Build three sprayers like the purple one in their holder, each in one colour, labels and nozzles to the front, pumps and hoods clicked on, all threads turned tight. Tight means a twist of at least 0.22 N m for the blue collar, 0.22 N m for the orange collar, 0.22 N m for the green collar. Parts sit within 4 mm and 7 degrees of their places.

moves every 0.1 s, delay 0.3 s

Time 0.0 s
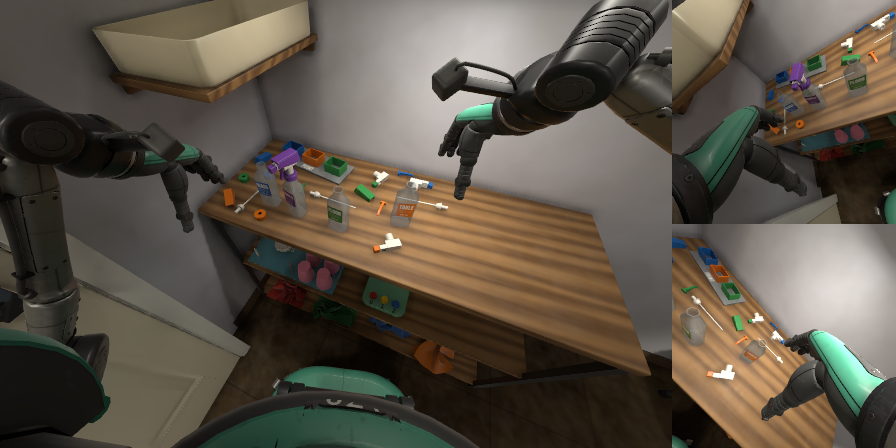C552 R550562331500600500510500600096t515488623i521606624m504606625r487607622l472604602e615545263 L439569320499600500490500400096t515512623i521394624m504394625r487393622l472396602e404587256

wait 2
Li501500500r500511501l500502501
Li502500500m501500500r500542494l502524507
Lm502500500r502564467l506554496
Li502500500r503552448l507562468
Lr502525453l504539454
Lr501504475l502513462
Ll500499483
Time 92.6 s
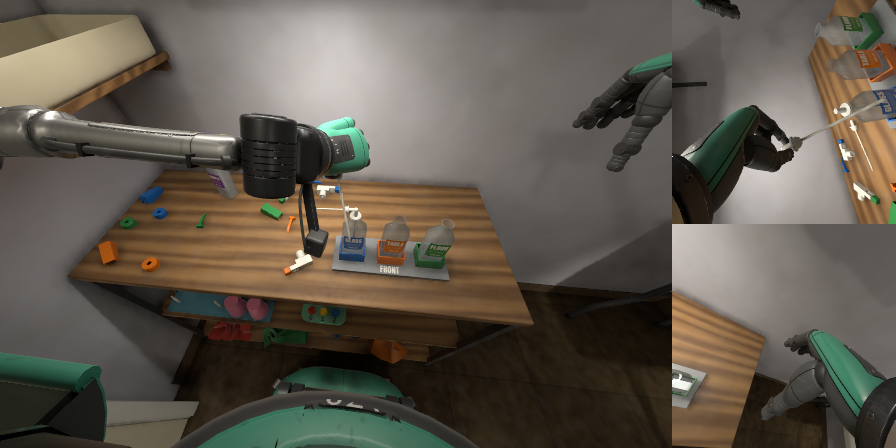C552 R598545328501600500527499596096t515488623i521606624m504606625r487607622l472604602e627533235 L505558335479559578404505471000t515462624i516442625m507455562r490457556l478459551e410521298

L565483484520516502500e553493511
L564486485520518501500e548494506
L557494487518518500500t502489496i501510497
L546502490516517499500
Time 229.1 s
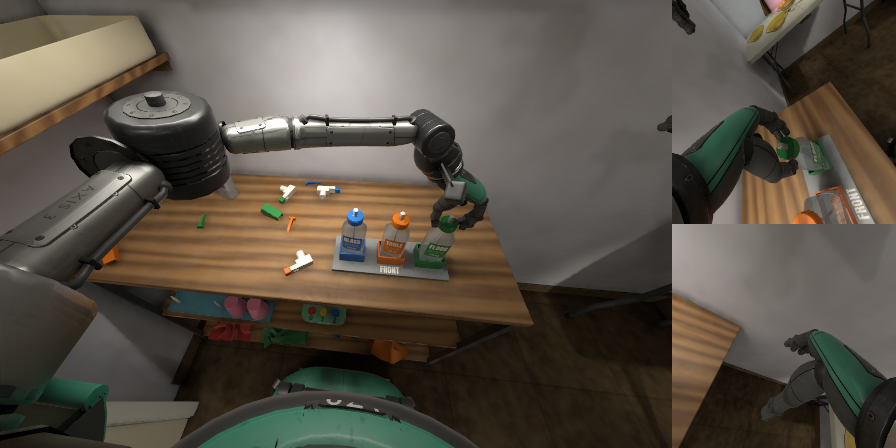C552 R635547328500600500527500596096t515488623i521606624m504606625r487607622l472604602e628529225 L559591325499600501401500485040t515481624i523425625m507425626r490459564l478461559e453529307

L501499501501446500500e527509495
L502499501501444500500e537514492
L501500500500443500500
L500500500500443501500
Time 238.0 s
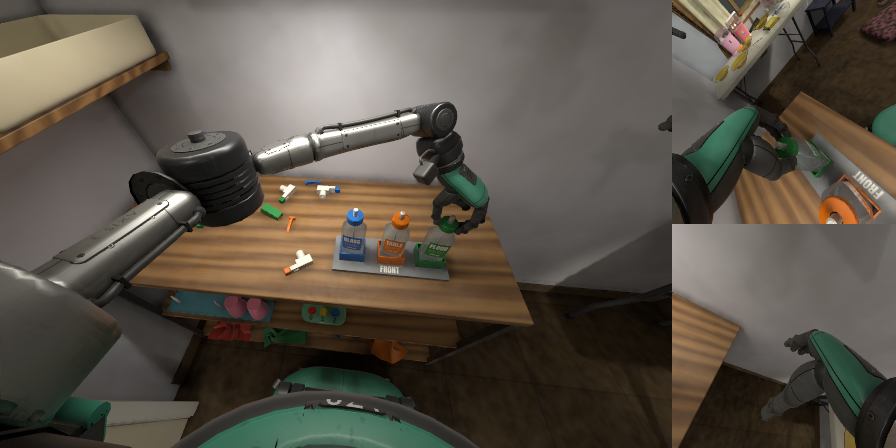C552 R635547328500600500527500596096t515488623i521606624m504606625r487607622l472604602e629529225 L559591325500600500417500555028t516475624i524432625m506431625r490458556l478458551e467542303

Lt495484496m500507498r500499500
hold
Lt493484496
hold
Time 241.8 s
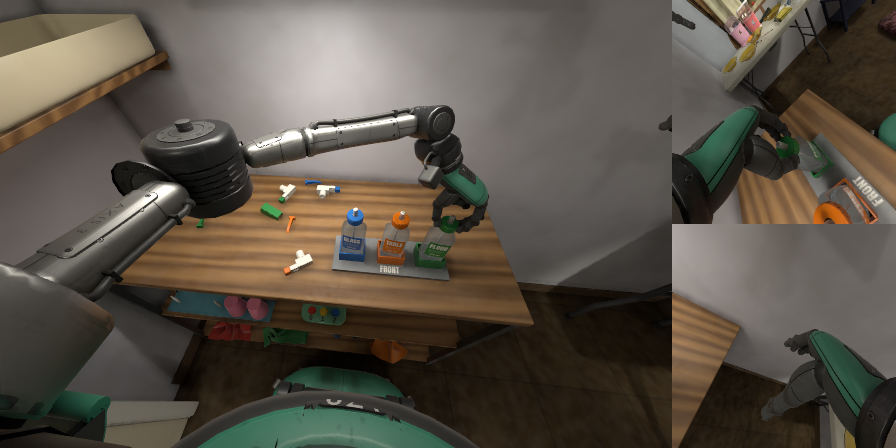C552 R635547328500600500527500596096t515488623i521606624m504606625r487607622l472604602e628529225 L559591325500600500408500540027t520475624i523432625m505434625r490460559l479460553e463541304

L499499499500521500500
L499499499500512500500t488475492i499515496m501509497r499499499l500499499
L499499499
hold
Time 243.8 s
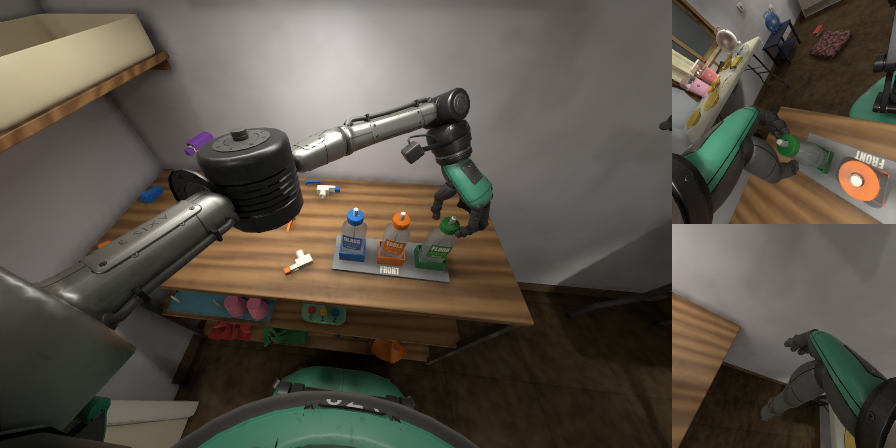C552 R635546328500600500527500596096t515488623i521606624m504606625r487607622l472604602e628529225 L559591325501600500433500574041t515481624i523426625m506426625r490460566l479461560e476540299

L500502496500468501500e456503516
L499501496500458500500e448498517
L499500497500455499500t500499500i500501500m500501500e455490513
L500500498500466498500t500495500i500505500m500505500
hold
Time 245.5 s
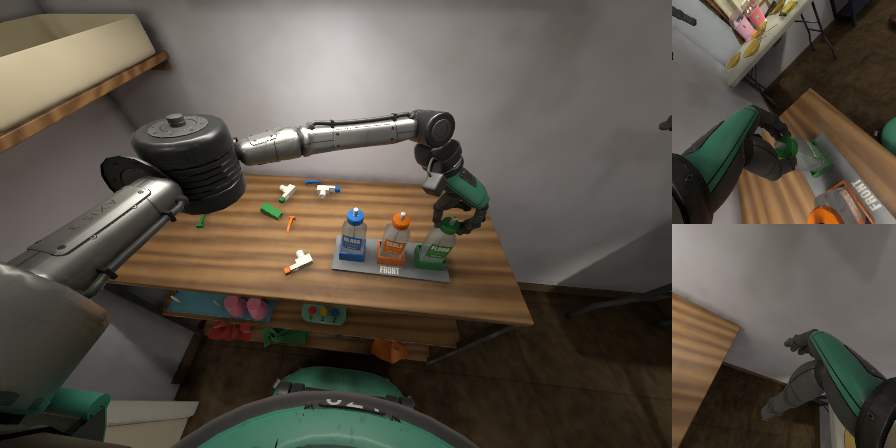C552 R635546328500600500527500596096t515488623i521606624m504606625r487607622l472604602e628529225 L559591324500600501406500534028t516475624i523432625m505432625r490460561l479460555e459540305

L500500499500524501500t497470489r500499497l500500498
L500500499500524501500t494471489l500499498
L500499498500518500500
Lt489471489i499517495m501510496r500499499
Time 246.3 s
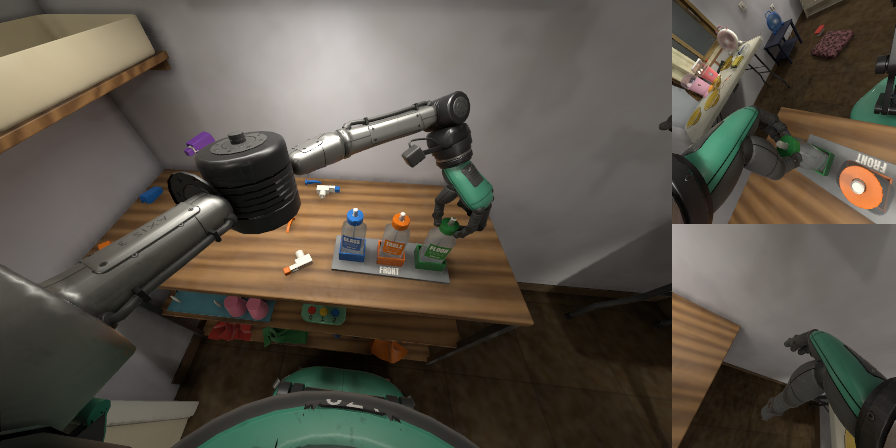C552 R635547328500600500527500596096t515488623i521606624m504606625r487607622l472604602e628529225 L559591324501600500432501573025t525474624i523432625m505436624r490458557l478459552e475541300

Lt500501500i499500500m500501500r500500501l500501501
Lt500501500i499499500m500499500
Lt499502500i500498500m500498500
Lt499501500i500497500m500498500
Lt499503500i500496500m500497500
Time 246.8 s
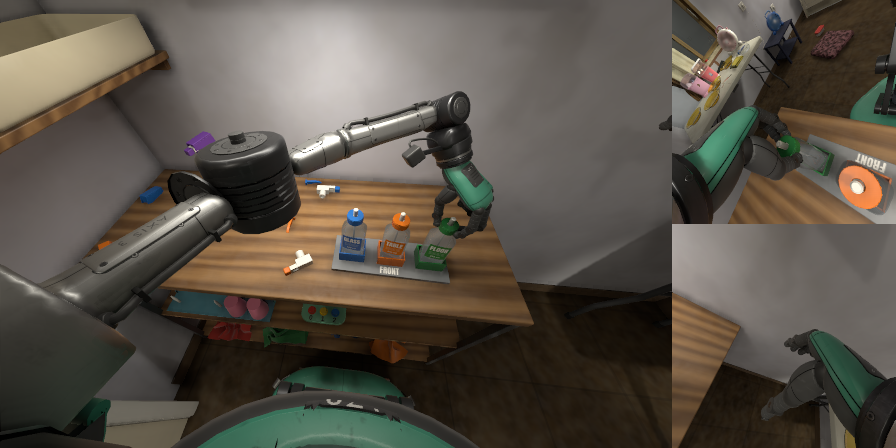C552 R635547328500600500527500596096t515488623i521606624m504606625r487607622l472604602e628529225 L559591324501600500432501574028t526476624i523431625m504435625r490458557l478459551e475541300

Lt494505500i500496500m501492500r500502503l501501503
Lt492503500m501493500r500503504
Lt492502500i501499500r500501506
Lt495500500m501499500l501502503
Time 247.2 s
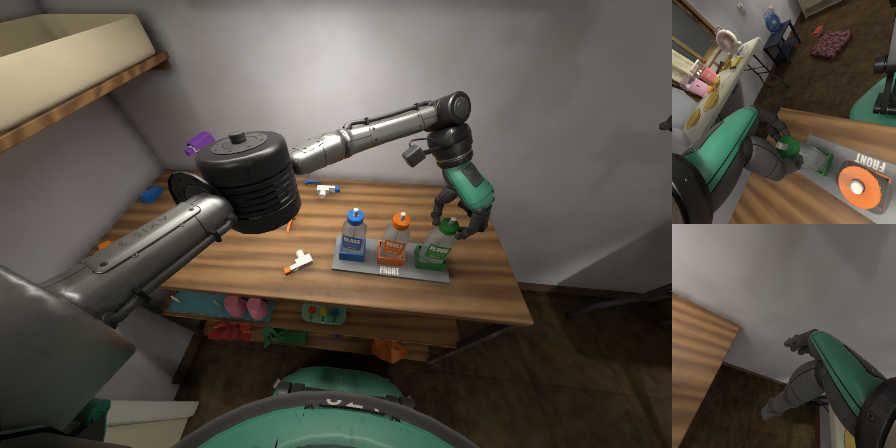C552 R635547328500600500527500596096t515488623i521606624m504606625r487607622l472604602e628529225 L559591324500600500433500574036t524479624i523427625m505430625r490459558l478460552e476541300

Lr500500503
Lt498500500r500500502l500501503
Lr500500502
hold
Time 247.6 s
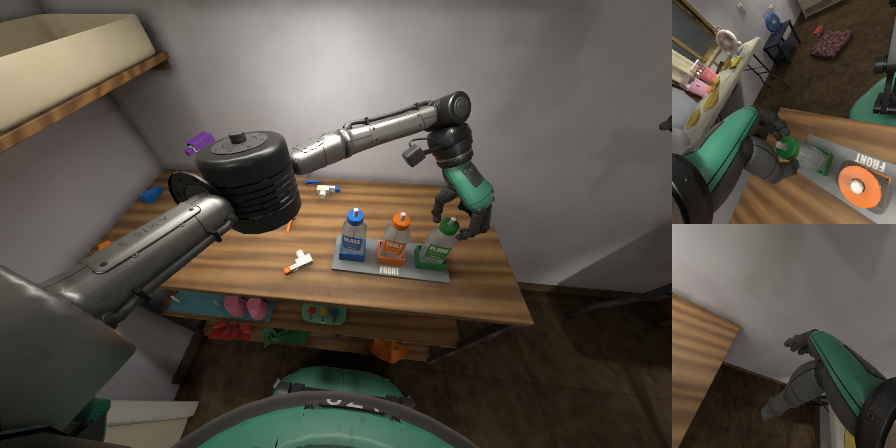C552 R635547328500600500527500596096t515488623i521606624m504606625r487607622l472604602e628529225 L559591324500600500433500574040t517481624i524426625m506426625r490460563l479461556e476541300

Ll500499501
L499492500e499493501
L499482500l500499501e499488503
L500476500
L500477500
L500483500
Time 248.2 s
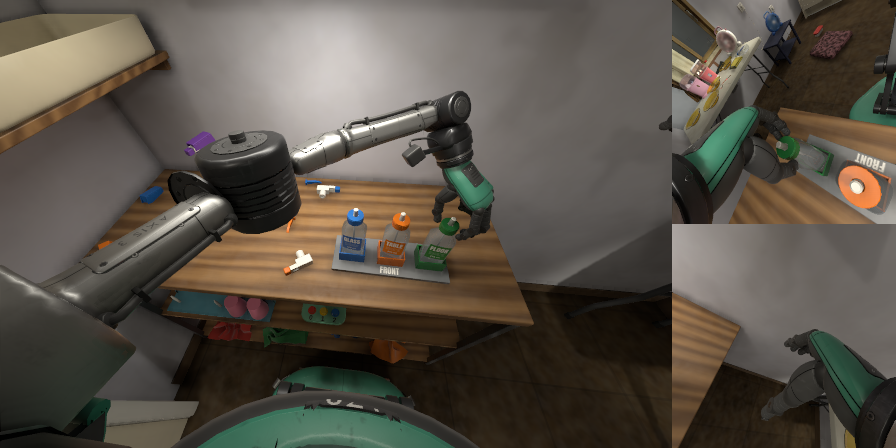C552 R635547328500600500526500596096t515488623i521606624m504606625r487607622l472604602e628529225 L559590324500600500433500574040t515481624i524426625m506426625r490460566l479461559e475539300

L500492500
hold
hold
hold
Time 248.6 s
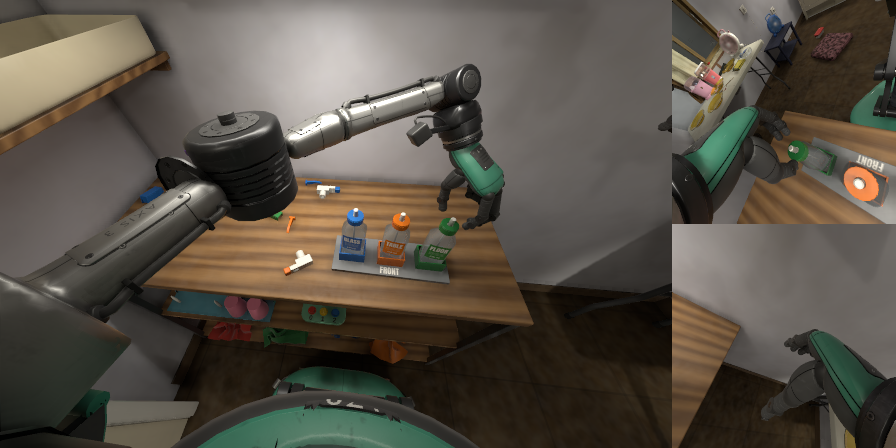C552 R635547328500600500527500596096t515488623i521606624m504606625r487607622l472604602e628529225 L559582324500600500433500574040t515481624i524426625m506426625r490460566l478461559e475536301

Lt500501501i500497501m500502500
Lt500509502i498488502m499514492
Lt500520501i495478501m499524477
Lt500527499i494474498m500528460
Lt500523497i493481496m501516460
Lm501507477
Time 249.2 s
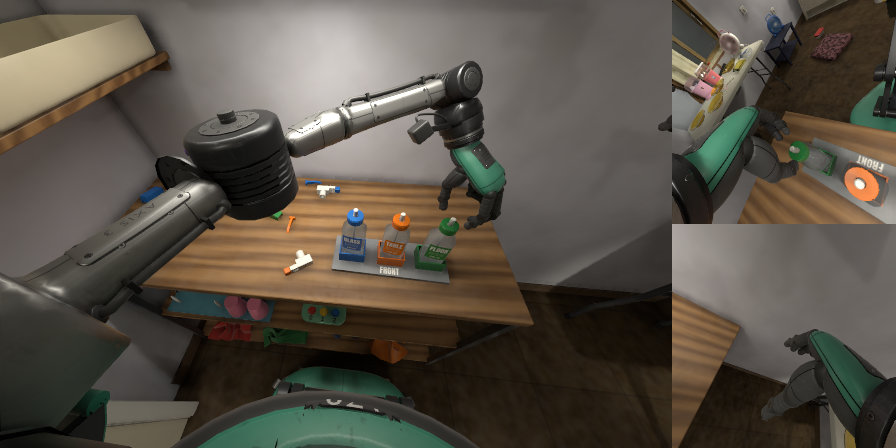C552 R635547328500600500527500596096t515488623i521606624m504606625r487607622l472604602e628529225 L559582324500600500433500574043t515483625i524422627m506430623r490460566l478461559e475536301

Lm501500489
Lm500500495
hold
hold
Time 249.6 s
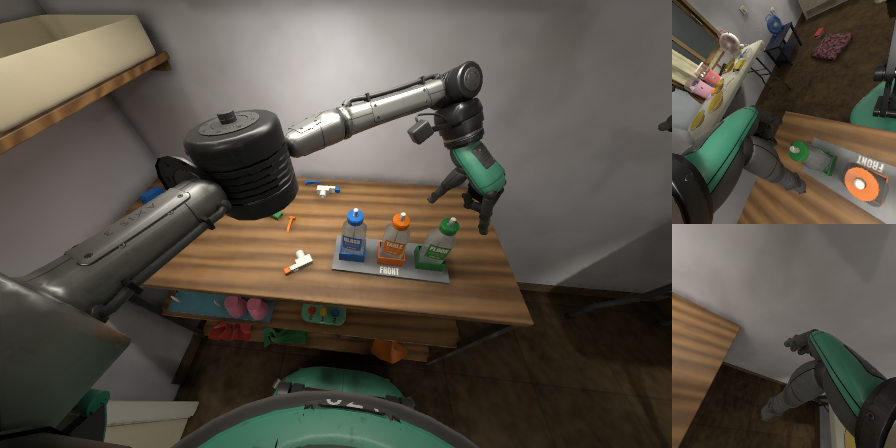C552 R635547328500600500527500596096t515488623i521606624m504606625r487607622l472604602e628529225 L559582324500600500433500574069t515512623i515398625m506457578r490460566l478461559e475536301

L496489505501498499500t500496502i500499500e492492504
L492480511502496497500e485488508
L485481520502495495500e478487509
L479492528502494494500e475493509
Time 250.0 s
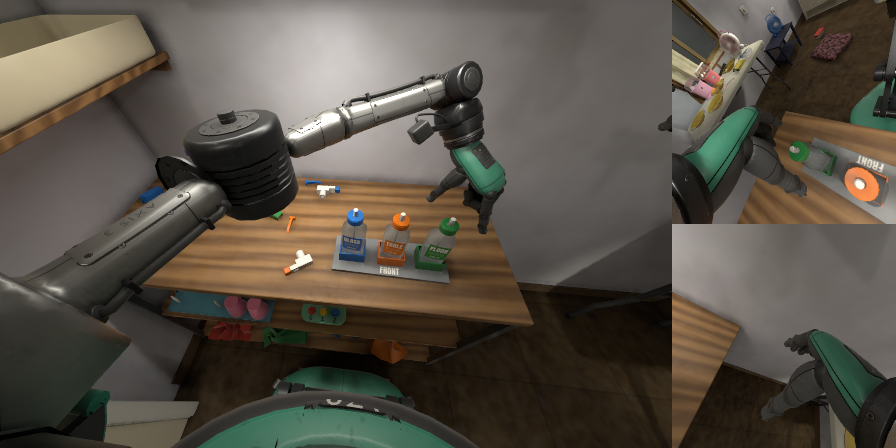C552 R635547328500600500527500596096t515488623i521606624m504606625r487607622l472604602e628529225 L559581324501600500433500574070t515513623i515399625m506456574r490460566l478461559e474535301

L471505540503493493500e470504508
L464517549504491491500
L459525553506490491500
L458530552507489492500
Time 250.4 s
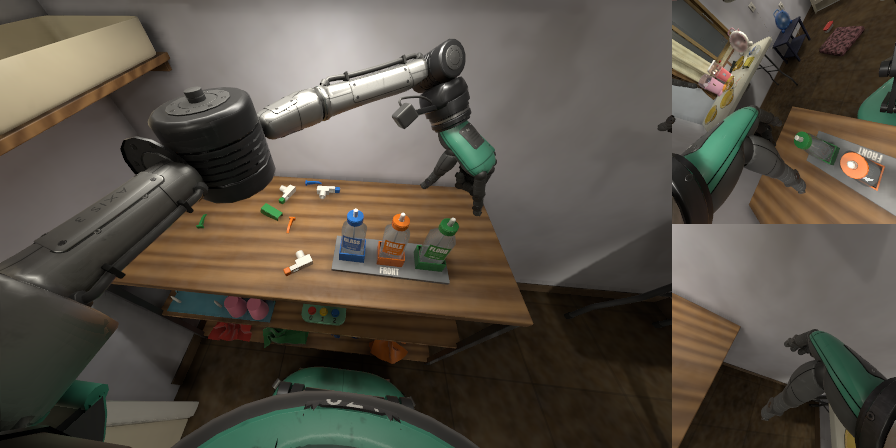C552 R635547328500600500527500596096t515488623i521606624m504606625r487607622l472604602e628529225 L553576333507600504427503569066t515508624i515398625m506456574r490460566l478461559e464532305

L457533548508488494500
L456534546509487495500
L455533544509486496500
L453533543510485497500e471514497
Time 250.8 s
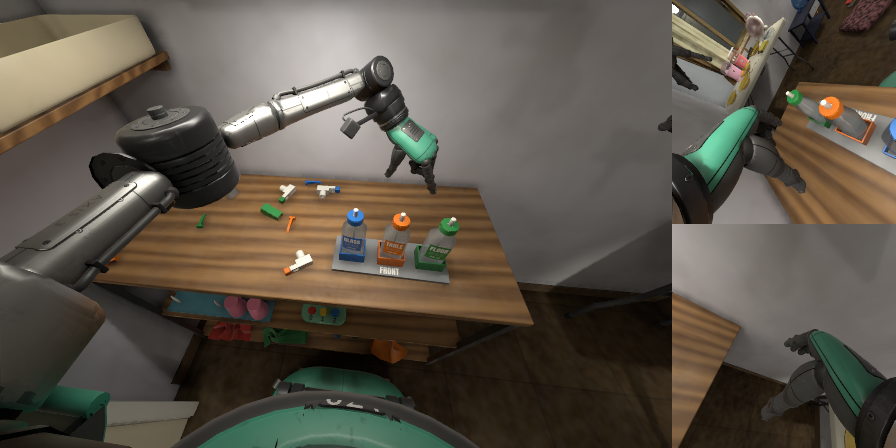C552 R635547328500600500527500596096t515488623i521606624m504606625r487607622l472604602e629529225 L537586355518597514419507558066t515508624i515398625m506456574r490460566l478461559e450541306

L452533541510485498500e473512496
L451533540510485499500
L452534537509484500500
L455533535509484501500
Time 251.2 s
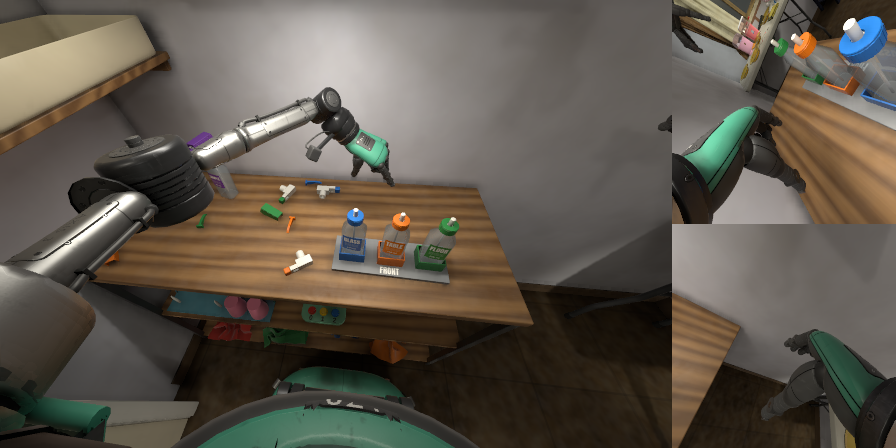C552 R635547328500600500527500596096t515488623i521606624m504606625r487607622l472604602e628529225 L518600373519594530409505541066t515508624i515398625m506456574r490460566l478461559e439547305

L464529526507487501500
L475524518505491500500
L484523512504493500500
L489523509504494501500
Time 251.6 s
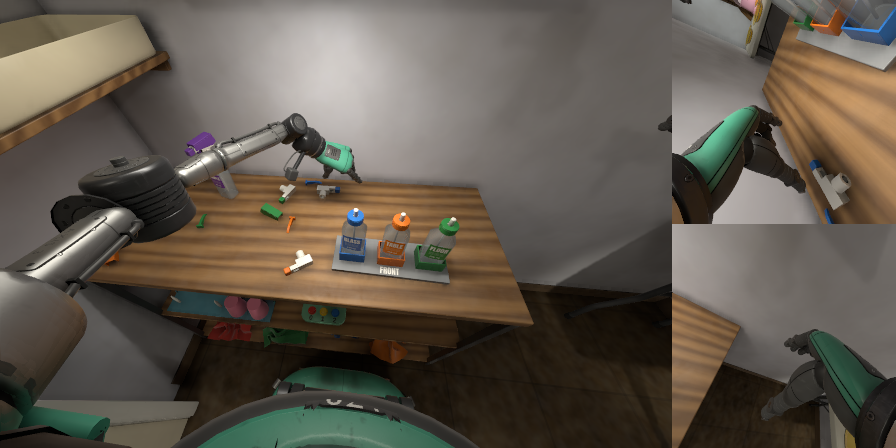C552 R635547328500600500527500596096t515488623i521606624m504606625r487607622l472604602e628529225 L499614389510589544402501520066t515508624i515398625m506456574r490460566l478461559e434553303

L493515505503496501500
L497505502501498500500
L500500500
hold
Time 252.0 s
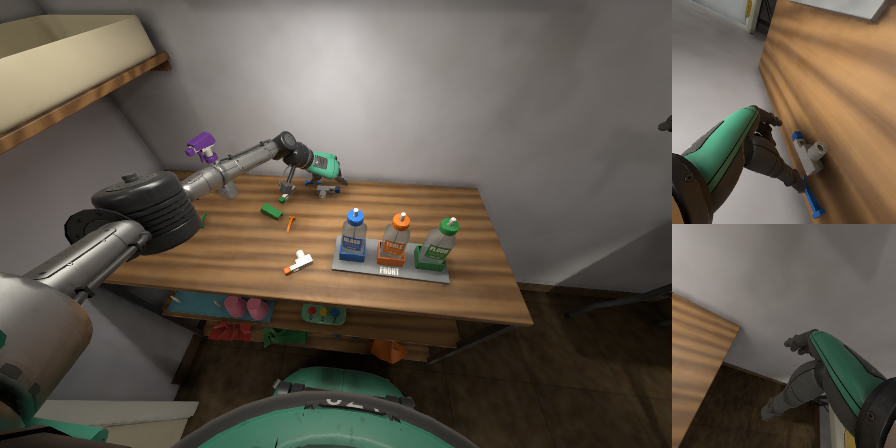C552 R635547328500600500527500596096t515488623i521606624m504606625r487607622l472604602e628529225 L492623394505587550401500511066t515508624i515398625m506456574r490460566l478461559e435557301

L501500499
hold
L500503499
L500509500
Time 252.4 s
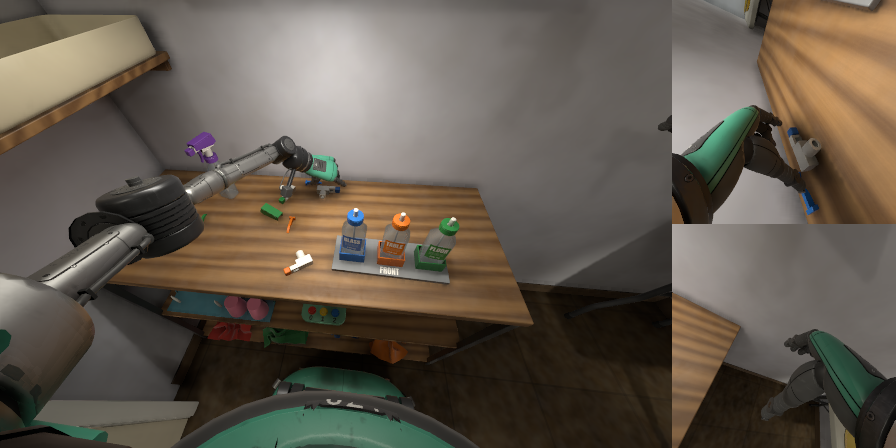C552 R635547328500600500527500596096t515488623i521606624m504606625r487607622l472604602e628529225 L492623394505586550400500510066t515508624i515398625m506456574r490460566l478461559e436557301

L500513500
L501514500
L500510500
hold
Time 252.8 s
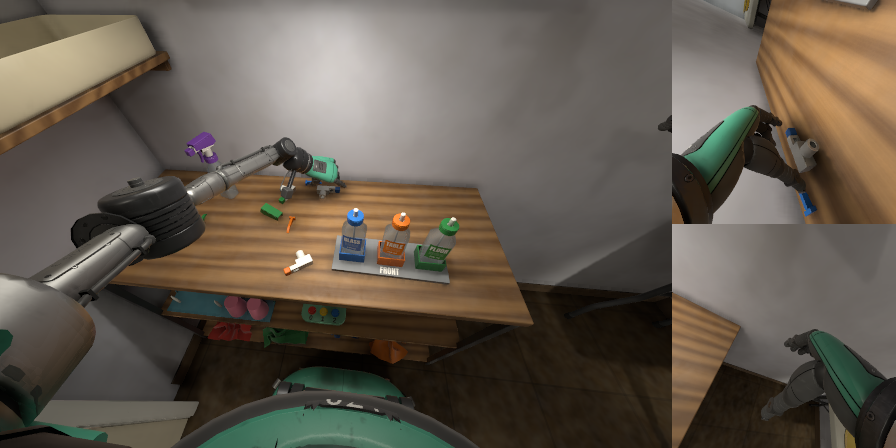C552 R635547328500600500527500596096t515488623i521606624m504606625r487607622l472604602e629529225 L492626394505587550401500510066t515508624i515398625m506456574r490460566l478461559e438559301

L499501500
hold
Lt500495500i500505500
hold
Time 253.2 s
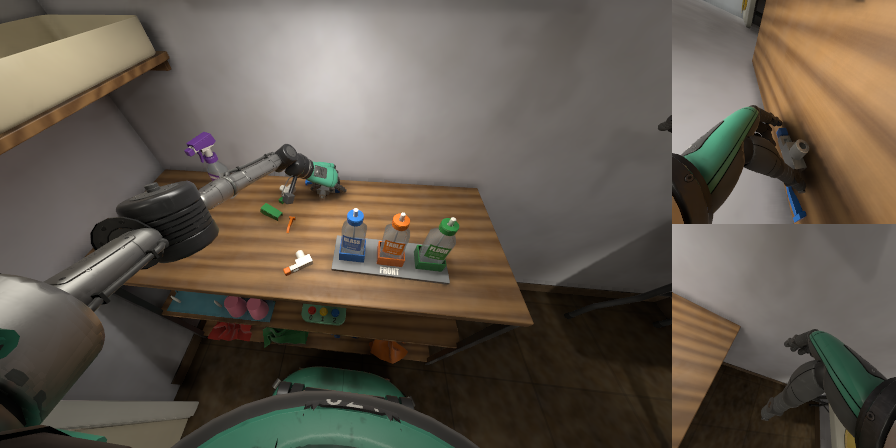C552 R635547328500600500527500596096t515488623i521606624m504606625r487607622l472604602e628529225 L492630394505587550400500510066t515508624i515398625m506456574r490460566l478461559e440560301

Li500505500
Li500505500
Lt500501500i500505501
Lt500493501i500512501m500500498r500500498l500500498
Lt500499500i500502500m500500501r500500501l501500500
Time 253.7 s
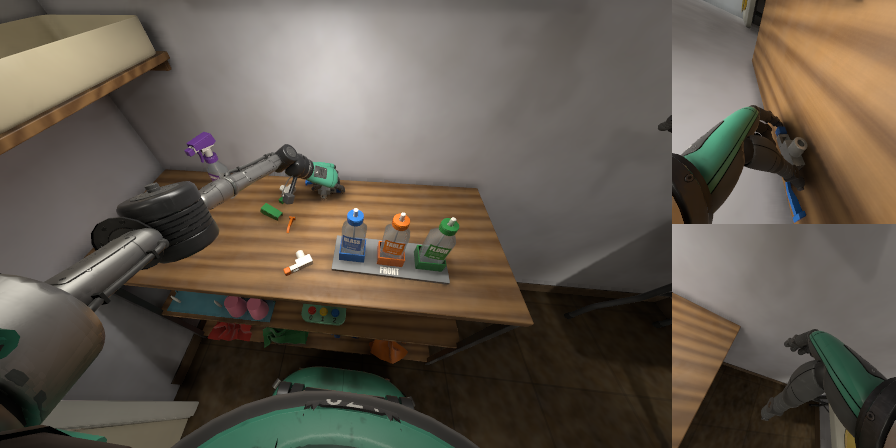C552 R635547328500600500527500596096t515488623i521606624m504606625r487607622l472604602e628529225 L492630394505587550401500510058t515503626i515404625m506456574r490460566l478461559e440560301

Lt500498499i500502499m500500501
Lt500497500i500503500m500500501r500500501
Lt500490502i501512501m500500497r500500497l500500498
Lt500482502i501518501
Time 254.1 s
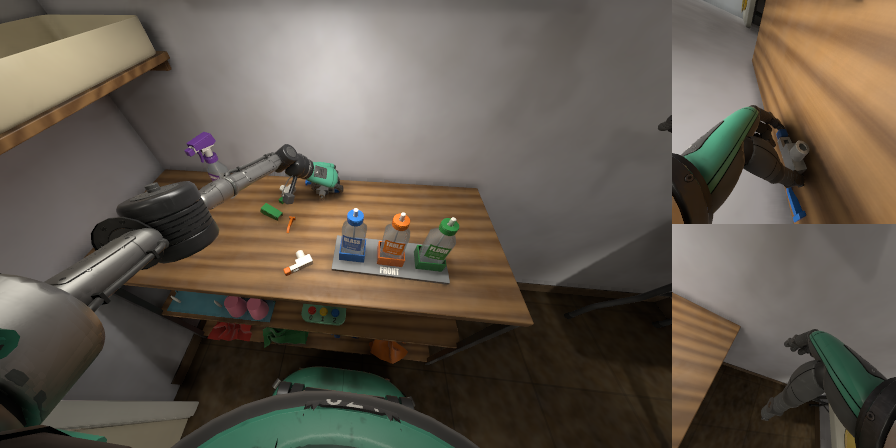C552 R635547328500600500527500596096t515488623i521606624m504606625r487607622l472604602e628529225 L492630394505586550401500510054t515502625i515409626m506456574r491460565l479461559e440560301

Li501517500m500500497l500500497
Lt500482500i500518499m500500497r500500497l501500498
Li501518499m500500497l501499498
Lm500500497r499500497l500499498
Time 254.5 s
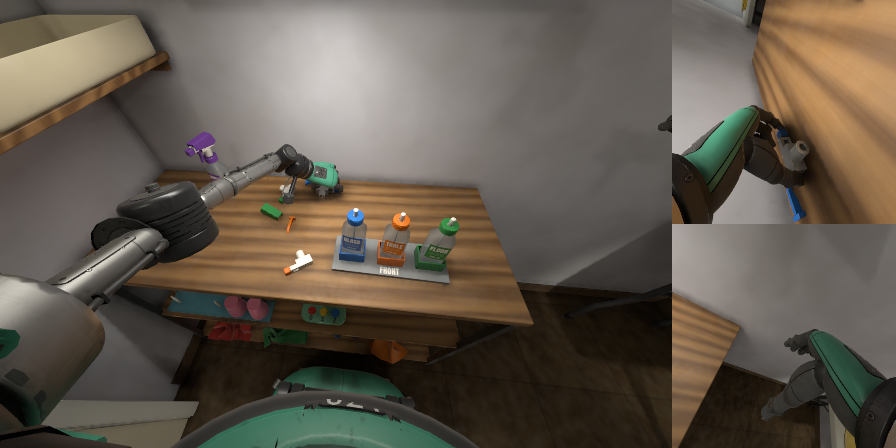C552 R635547328500600500527500596096t515488623i521606624m504606625r487607622l472604602e628529225 L492630394505586550400500510052t515501625i515411626m506456572r491460563l479461557e440560301

Lm500500497r499500497l500500498
Lt501482501m500500497l500500498
L500493500m500500497r500499497l500500498
L500481499e482490503
